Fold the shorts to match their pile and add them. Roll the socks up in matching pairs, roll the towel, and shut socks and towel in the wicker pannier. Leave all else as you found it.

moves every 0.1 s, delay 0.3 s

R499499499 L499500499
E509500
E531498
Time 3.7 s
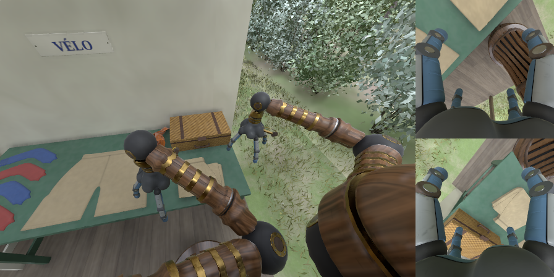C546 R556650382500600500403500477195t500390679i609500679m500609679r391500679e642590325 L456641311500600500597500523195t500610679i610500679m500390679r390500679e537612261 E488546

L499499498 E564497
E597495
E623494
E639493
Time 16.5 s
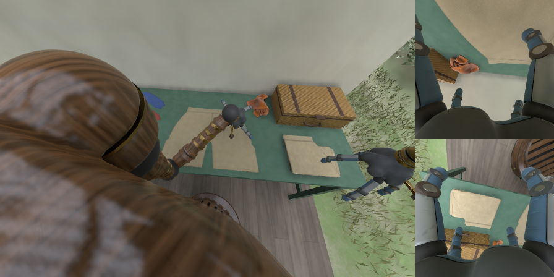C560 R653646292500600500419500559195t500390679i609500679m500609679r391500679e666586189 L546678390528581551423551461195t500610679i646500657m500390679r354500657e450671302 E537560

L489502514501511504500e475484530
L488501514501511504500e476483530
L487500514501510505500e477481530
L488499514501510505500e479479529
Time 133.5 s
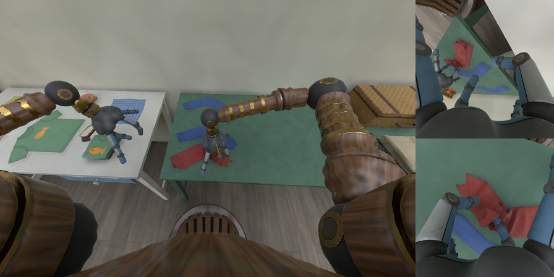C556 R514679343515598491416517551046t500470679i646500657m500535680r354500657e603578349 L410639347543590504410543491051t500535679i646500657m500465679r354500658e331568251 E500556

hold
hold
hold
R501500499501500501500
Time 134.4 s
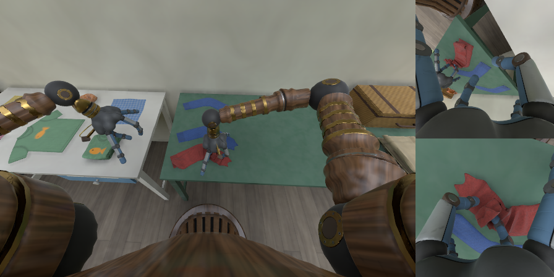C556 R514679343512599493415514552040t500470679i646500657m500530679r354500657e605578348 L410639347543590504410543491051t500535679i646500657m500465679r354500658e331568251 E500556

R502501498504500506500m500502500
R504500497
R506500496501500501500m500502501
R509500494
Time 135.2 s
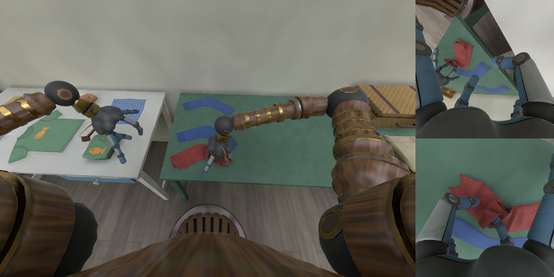C556 R515681342497600502415496552040t500471679i646500657m500530679r354500657e618581341 L410639347543590504410543491051t500535679i646500657m500465679r354500658e331568251 E500556

R513501492e510497494
R511501493m499499500e509497495
R510500494e507497496
R507499496t500499501
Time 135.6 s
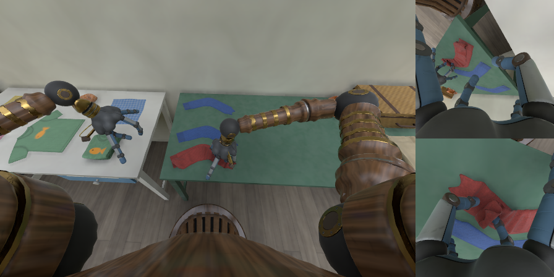C556 R521681338496600502415496552041t500471679i646500657m500531679r354500657e624580337 L410639347543590504410543491051t500535679i646500657m500465679r354500658e331568251 E500556

R504497497m500499499
R502493498
R502489499
R502487499500500501500
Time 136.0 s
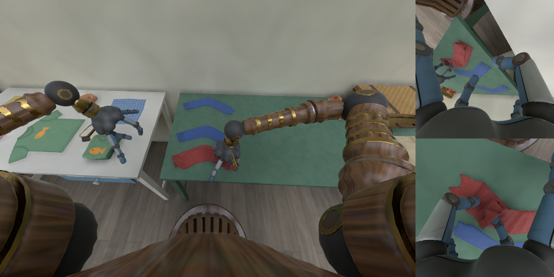C556 R525681336496600502415496552040t500471678i646500657m500530679r354500657e627579336 L410639347543590504410543491051t500535679i646500657m500465679r354500658e331568251 E500556

R502488498501500502500
R503489497502500502500t500500499
R504489497502500502500
R505490497501500503500
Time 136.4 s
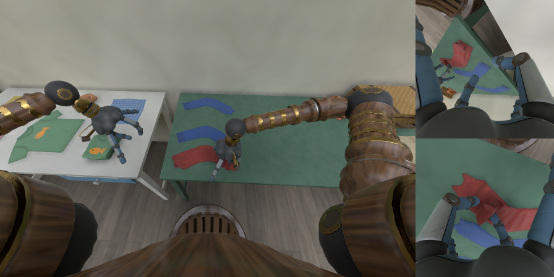C556 R526677336496600502415496552040t500470679i646500657m500529678r354500657e628577335 L410639347543590504410543491051t500535679i646500657m500465679r354500658e331568251 E500556

R505490496501500503500
R505491496502500503500
R506491496502500503500e510494491
R506490496502500503500e510492491
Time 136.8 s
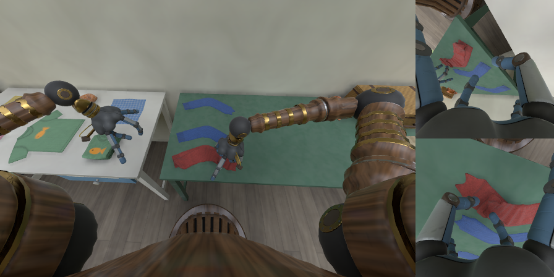C556 R527672335493600504415491552040t500470678i646500657m500529678r354500657e633575332 L410639347543590504410543491051t500535679i646500657m500465679r354500658e331568251 E500556

R506491496
R504495497501500501500
R502498498
hold
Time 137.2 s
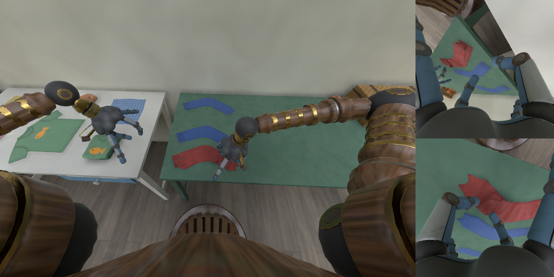C556 R529668334488599507416486552040t500470678i646500657m500529678r354500657e638572328 L410639347543590504410543491051t500535679i646500657m500465679r354500658e331568251 E500556

hold
R505502495499500499500t500502500m500498500
R510505490498500498500t500504500m500496500
R511507489498500497500
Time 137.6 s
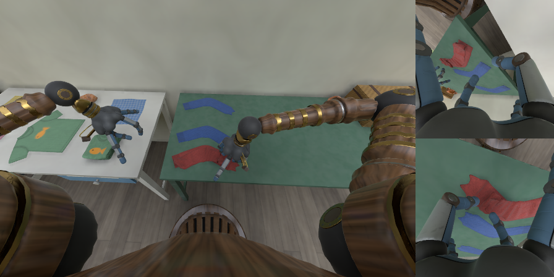C556 R530667333488599508416485552040t500470678i646500657m500529678r354500657e639571327 L410639347543590504410543491051t500535679i646500657m500465679r354500658e331568251 E500556

R509507490498500497500t500504500m500496500
R508508492498500496500t500504500m500496500
R507509493498500496500t500504500m500496500
R505509494498500497500t500502499i499500501m500497499r501500501
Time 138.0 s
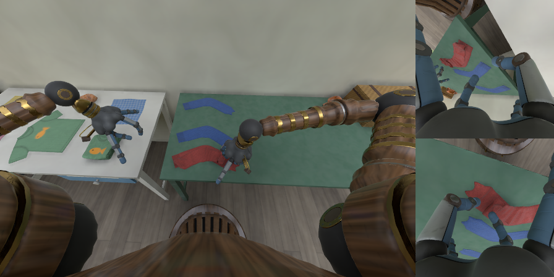C556 R533669330491599506415489552033t500474678i646500657m500526678r354500657e640572326 L410639347543590504410543491051t500535679i646500657m500465679r354500658e331568251 E500556

R505509495498500497500t500501500i501500500m500499500r500500501
R504510497498500497500t500501500i500500501m500497499
R503512498498500498500t500504498i495500504m500493497r505500504
R502513498t500501501i499500501m500500501r500499500
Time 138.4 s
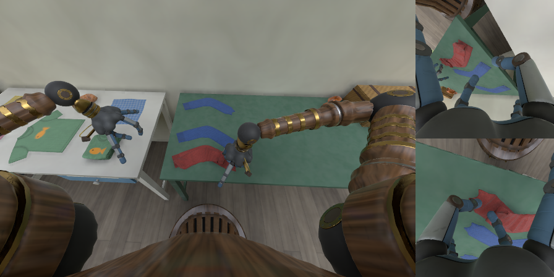C556 R536673327496600503415495552025t500478678i646500657m500522678r354500657e639573327 L410639347543590504410543491051t500535679i646500657m500465679r354500658e331568251 E500556

R502512498499500499500t500501500m500499500r499500500
R501507498t500498501m500504502r497500497
R501503499
Rt500499501
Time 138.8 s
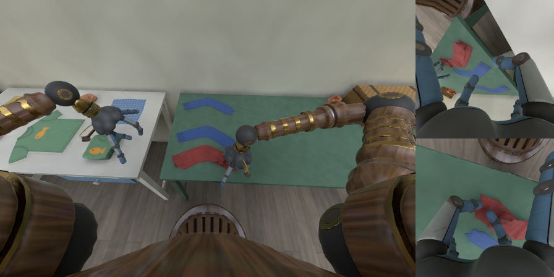C556 R537679326499600500415499552020t500480678i642500662m500519677r356500659e637576328 L410639347543590504410543491051t500535679i646500657m500465679r354500658e331568251 E500556

hold
Rr497500497
Rr497500497
R501501500r497500497
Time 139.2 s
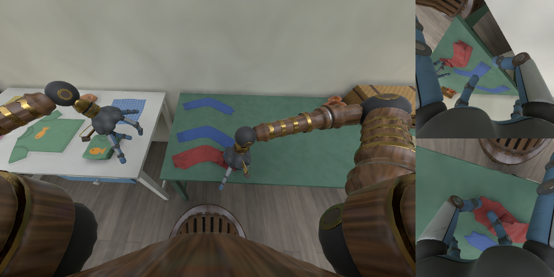C556 R537680326499600500415500552024t500478679i645500658m500522679r359500662e636577329 L410639347543590504410543491051t500535679i646500657m500465679r354500658e331568251 E500556

Rr497500497
R501502499r497500498
hold
R500501499r495500496
R500501499r494500495
R501502499
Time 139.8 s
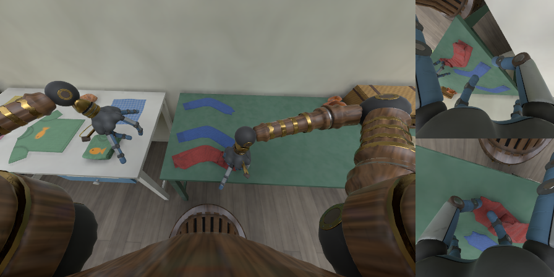C556 R537681326499600500415500552024t500478679i645500658m500522679r361500664e636578328 L410639347543590504410543491051t500535679i646500657m500465679r354500658e331568251 E500556

hold
Rm501500501
hold
Rm501501501
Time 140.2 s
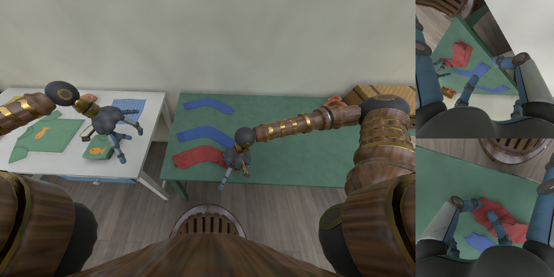C556 R537682326499600500415500552024t500478679i645500658m500521678r356500659e636578328 L410639347543590504410543491051t500535679i646500657m500465679r354500658e331568251 E500556

Rt500503500m500498501
R500501499t500506500m500496501
R499501500m500496500
R499501500t500506500m500495500
R499501500t500506499m500495500
R499501500t500506500
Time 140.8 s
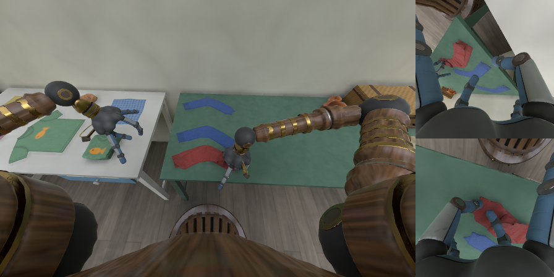C556 R537681327499600500415499552018t500481679i645500658m500519679r356500659e636578328 L410639347543590504410543491051t500535679i646500657m500465679r354500658e331568251 E500556

R499502500t500505500m500496501
Rt500505500m500496501
R499501500t500506500m500496501
R499502500t500507500m500501500
